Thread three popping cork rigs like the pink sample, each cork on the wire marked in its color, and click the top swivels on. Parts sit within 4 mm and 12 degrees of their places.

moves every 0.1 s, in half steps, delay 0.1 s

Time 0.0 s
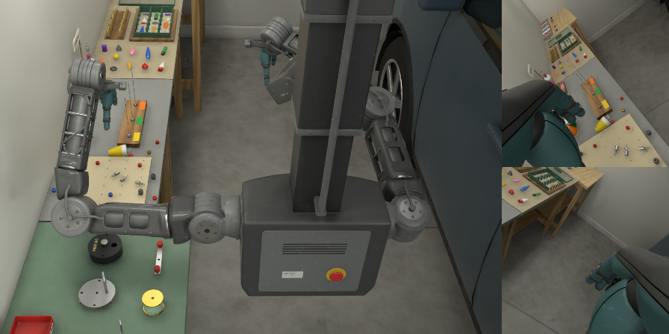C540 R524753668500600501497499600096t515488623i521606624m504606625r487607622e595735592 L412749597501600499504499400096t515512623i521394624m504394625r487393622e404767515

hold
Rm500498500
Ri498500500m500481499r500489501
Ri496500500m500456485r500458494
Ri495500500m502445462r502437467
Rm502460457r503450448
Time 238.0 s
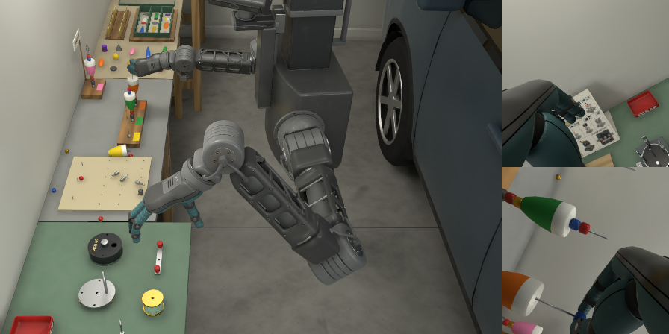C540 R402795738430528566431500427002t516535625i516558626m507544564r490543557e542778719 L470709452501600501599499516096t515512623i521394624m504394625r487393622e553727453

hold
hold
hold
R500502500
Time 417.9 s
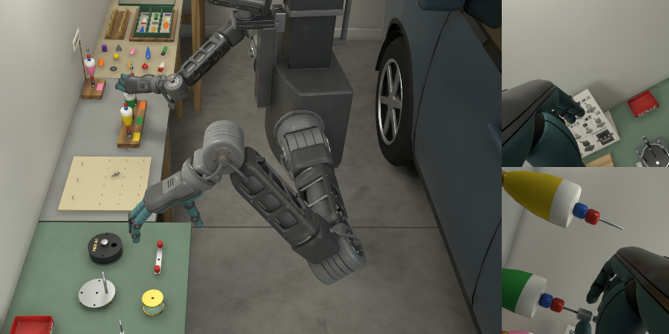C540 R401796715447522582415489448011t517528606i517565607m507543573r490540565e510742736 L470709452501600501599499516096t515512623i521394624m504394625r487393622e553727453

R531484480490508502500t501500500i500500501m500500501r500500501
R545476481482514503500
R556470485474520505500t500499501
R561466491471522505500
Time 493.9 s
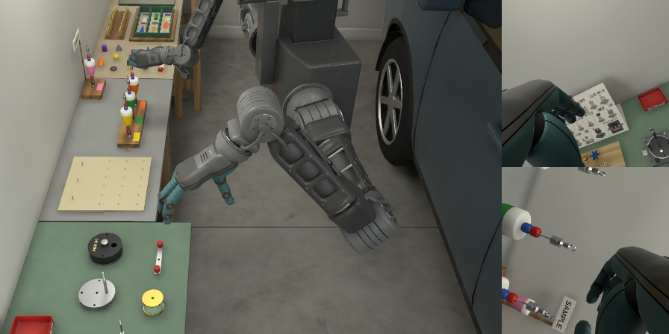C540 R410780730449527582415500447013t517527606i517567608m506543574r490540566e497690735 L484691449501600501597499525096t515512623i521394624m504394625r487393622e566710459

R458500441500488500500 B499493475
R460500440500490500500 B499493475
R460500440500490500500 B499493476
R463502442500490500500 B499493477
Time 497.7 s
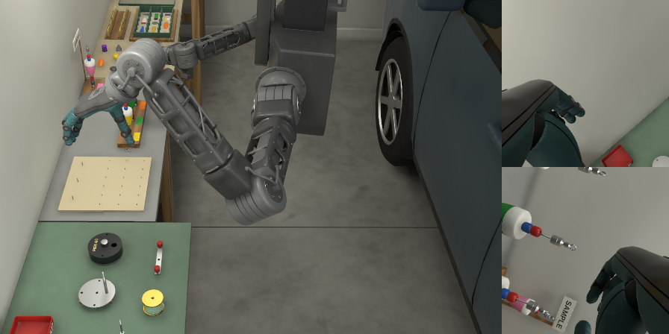C540 R410779730449528582415500447013t517527606i517567608m506543574r490540566e532750749 L433691496501600500599499488096t515512623i521394624m504394625r487393622e513710475

R491496504484504501500
R485494505476506502500
R481492508468506504500
R479492508464508505500
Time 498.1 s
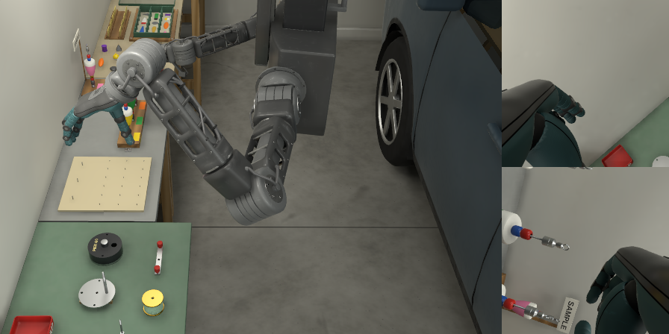C540 R408779731451536579414493449013t517527606i517567608m506543574r490540566e531750749 L433691496501600500599499488096t515512623i521394624m504394625r487393622e513710475

R479492508464508505500
R479492508464508505500
R479494508464508505500
R479492510464508505500
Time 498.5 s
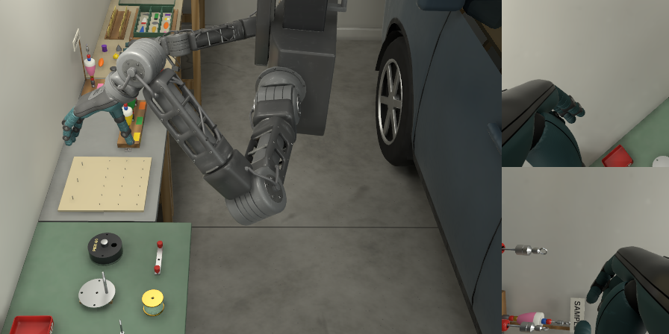C540 R404778732454554570412479458013t517527606i517567608m506543574r490540566e530751748 L433691496501600500599499488096t515512623i521394624m504394625r487393622e513710475

R479492510464508505500
R481492508464506505500
R479494510464506505500
R479494510464508505500
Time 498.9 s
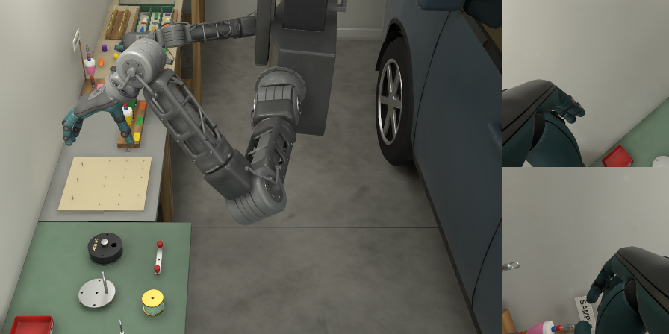C540 R400777733455569557411467470013t517527606i517567608m506543574r490540566e528752747 L433691496501600500599499488096t515512623i521394624m504394625r487393622e513710475

R480494512462508505500
R481494510462508505500
R479494510464508505500
R479496510464508505500e487498498
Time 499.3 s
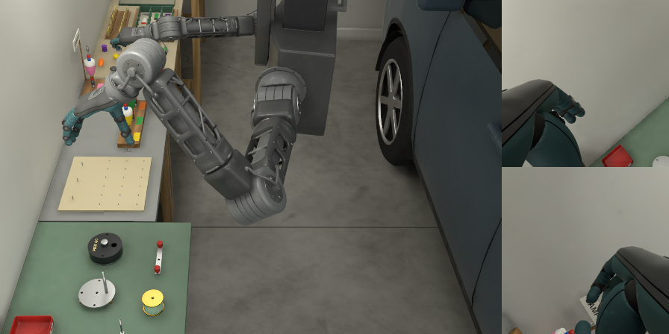C540 R396776735455581539411458485013t517527606i517567608m506543574r490540566e526753746 L433691496501600500599499488096t515512623i521394624m504394625r487393622e513710475

R479494510464508505500
R482494512464508505500
R481496510466506504500
R483498507472506503500
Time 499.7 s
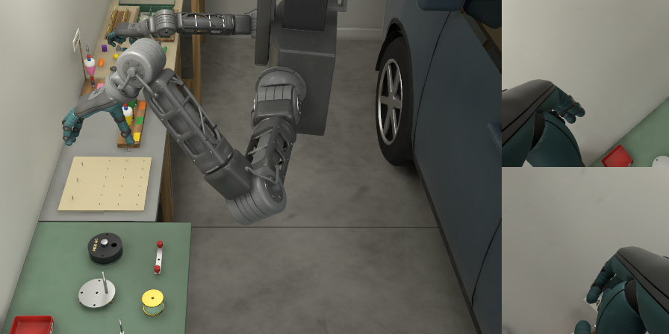C540 R391775736455587519412453502013t517527606i517567608m506543574r490540566e523753745 L433691496501600500599499488096t515512623i521394624m504394625r487393622e513710475

R487496506478504504500
R492498503488502502500
R498500502
hold
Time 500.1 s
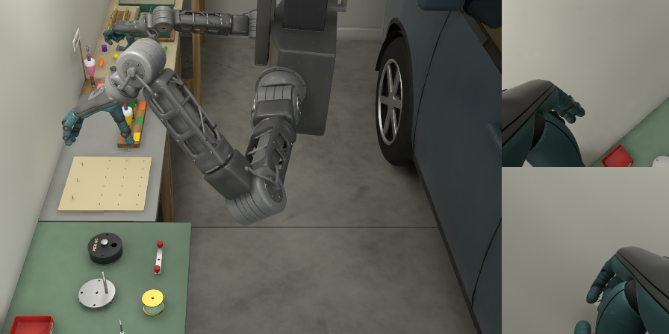C540 R389775737453588506413453512013t517527606i517567608m506543574r490540566e522754744 L433691496501600500599499488096t515512623i521394624m504394625r487393622e513710475

hold
Rt504502501i500503501m500500501
Rt525514502i498519508m500501515r500499507
Rt542533495i500547506m498530546r498508533
Rt543549482i505560495m498583543r495550553
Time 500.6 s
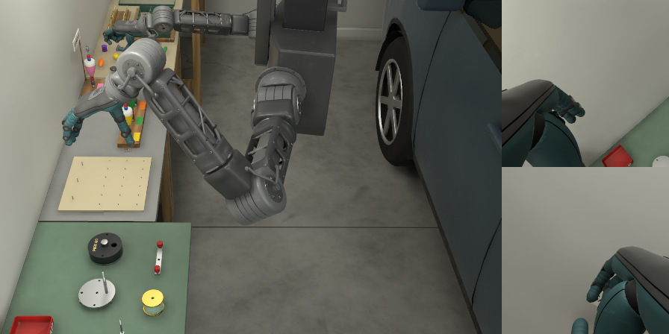C540 R389775737453588506413453512012t526530608i517573611m506543579r490540568e522754744 L433691496501600500599499488096t515512623i521394624m504394625r487393622e513710475

Rt521555470i507553481m499600512r492593530
Rt496548469i508525487m501573484r492593495
Rt487529481i506509492r498556476
Rt489511494i504505495m500510491r501516488
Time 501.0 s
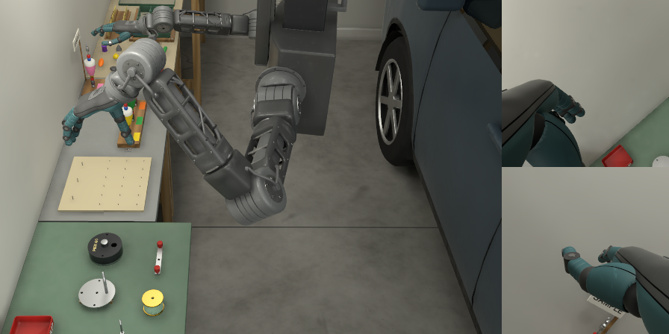C540 R389775737453588506413453512032t568592580i523639602m504641613r482625613e522754744 L433691496501600500599499488096t515512623i521394624m504394625r487393622e513710475

Rt494502501m500506494r501505495
R500506500m500505495
R500518500r500502498
R500540500
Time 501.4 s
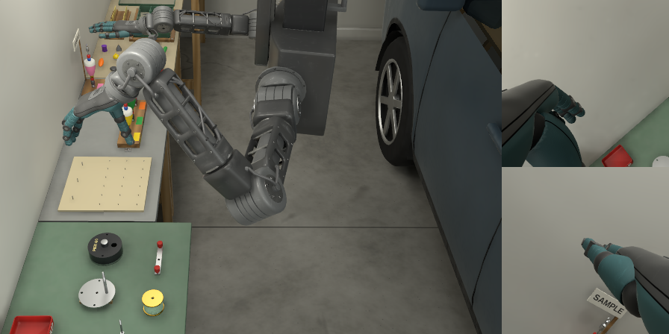C540 R389775737453588506413453512029t556604575i526644597m504652603r482644598e522754744 L433691496501600500599499488096t515512623i521394624m504394625r487393622e513710475

R500564500
R502580498
R502586500
R500584500
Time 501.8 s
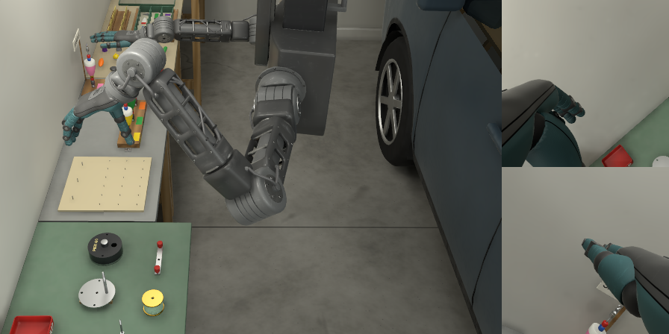C540 R389787737453588506413453512030t555604575i526644597m504653602r482645597e523758742 L433691496501600500599499488096t515512623i521394624m504394625r487393622e513710475

R500584500
R500570500
R502546500
R500520500
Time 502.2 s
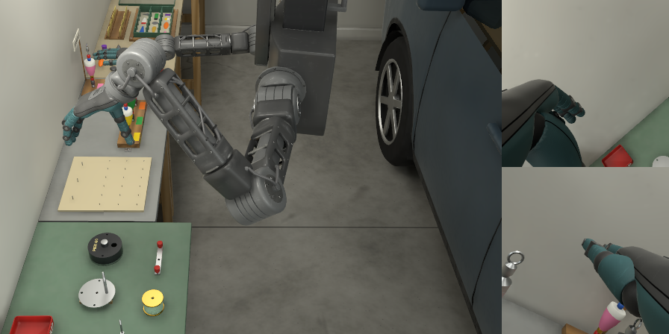C540 R389804737453588506413453512030t555604575i526644597m504653602r482645597e523764736 L433691496501600500599499488096t515512623i521394624m504394625r487393622e513710475

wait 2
R500500500
hold
R500504500
R500510500
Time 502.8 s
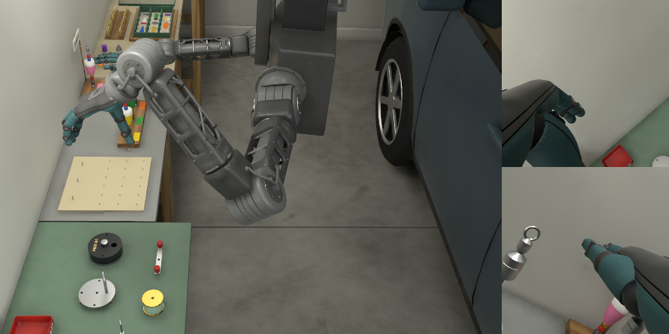C540 R389807737453588506413453512030t555604575i526644597m504653602r482645597e522765735 L433691496501600500599499488096t515512623i521394624m504394625r487393622e513710475

R500514500
R500512500
R500512500
R500514500
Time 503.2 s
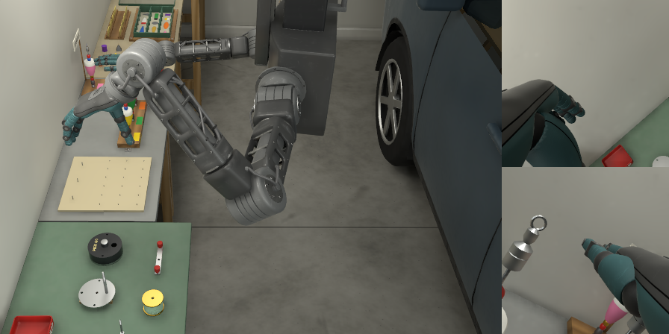C540 R389808737453588506413453512030t555604575i526644597m504653602r482645597e522766734 L433691496501600500599499488096t515512623i521394624m504394625r487393622e513710475

R502516500
R502520500
R504522499
R504522499
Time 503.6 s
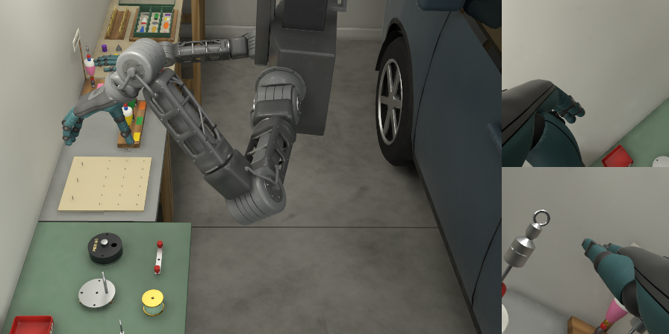C540 R388809737453588507413453512030t555604575i526644597m504653602r482645597e522766734 L433691496501600501599499488096t515512623i521394624m504394625r487393622e513710475

R504524499
hold
hold
hold
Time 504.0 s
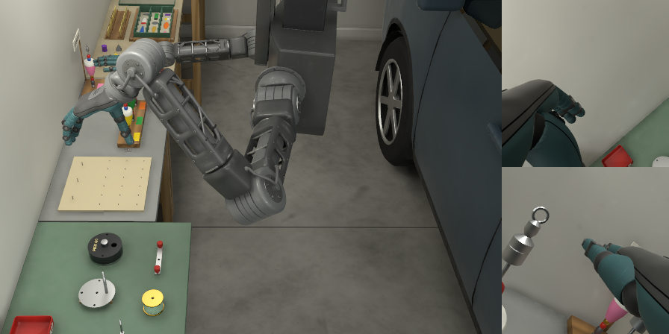C540 R388809737454588507412453512030t555604575i526644597m504653602r482645597e521766734 L432691496501600501599499488096t515512623i521394624m504394625r487393622e513710475

hold
R507524495
R511524494
R511528492
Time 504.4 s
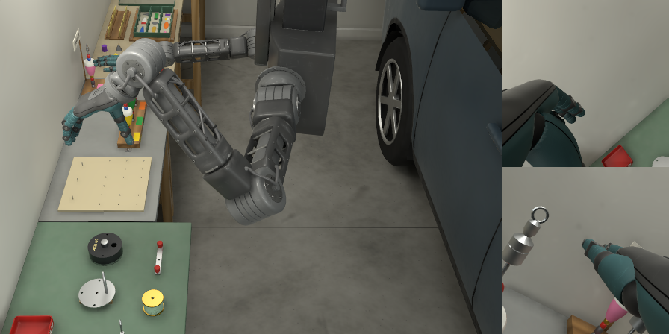C540 R388810737454588507412453512030t555604575i526644597m504653602r482645597e522766734 L432691496501600501599499488096t515512623i521394624m504394625r487393622e513710475

R511530494
R509532494
R509536496
hold
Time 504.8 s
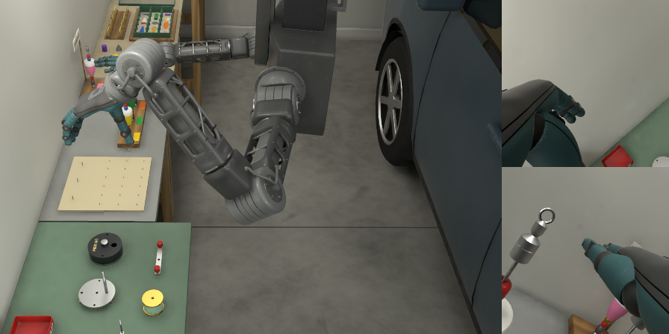C540 R389810737454589507412453511030t555604575i526644597m504653602r482645597e523767734 L432691496501600501599500488096t515512623i521394624m504394625r487393622e513710475

hold
hold
R507538493
R506542491
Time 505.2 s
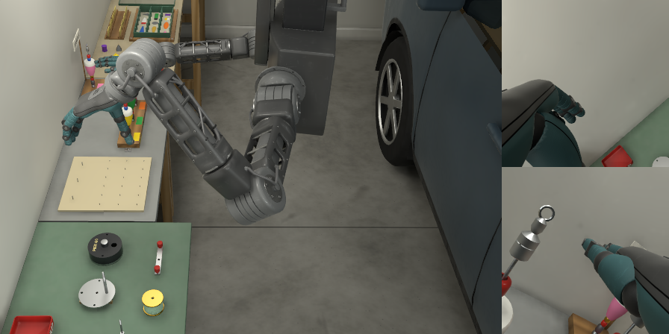C540 R389810737454589507412454511030t555604575i526644597m504653602r482645597e523766734 L432691496501600501599500488096t515512623i521394624m504394625r487393622e513710475

R506544491
R508548490
hold
hold
